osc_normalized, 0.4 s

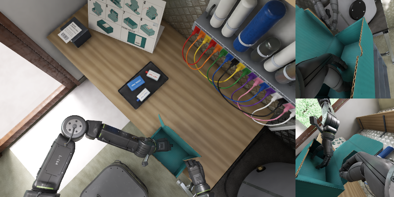R 559 -80 108, 30 45 -84, 35 77 54, 0, tips 13 37 104, 20 44 105, 5 41 105, -8 35 50, -18 34 46. L 530 45 15, 5 1 -100, -71 70 -2, 38, tips 12 -14 104, 20 -65 106, 5 -65 105, -9 -34 55, -18 -32 50. Base. Camera 492 118 1059, 16 15 -98, 70 -72 0

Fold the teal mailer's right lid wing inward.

[0.006, -0.136, 0.002, -0.142, 0.086, 0.222, 0.74, -0.004, -0.098, 0.015, 0.009, 0.074, 0.007, -0.002, 0.086, 0.016, -0.006, -0.001, 0.007, 0.000, 0.000, 0.000, 0.000, 0.000, 0.000, 0.000, 0.000, 0.000, 0.40, -0.034, -0.069, -0.010, 0.000, 0.030, 0.000, 0.000, 0.030, 0.000, 0.000, 0.000, 0.000, 0.000, 0.000, 0.000, 0.000, 0.000, 0.000]
